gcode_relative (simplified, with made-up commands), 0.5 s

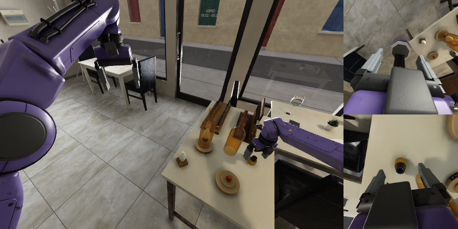R 456 -512 62, 0 0 -100, 7 100 0, 94. L 578 90 456, 0 0 -100, 0 -100 0, 94. Base. Camera 135 -14 657, 77 -12 -62, -16 -99 0

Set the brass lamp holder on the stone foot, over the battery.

T1 G91 G1 X0.8 Y-0.4 Z-30.9 A-0.1 B-0.3 C-0.1 S94.0
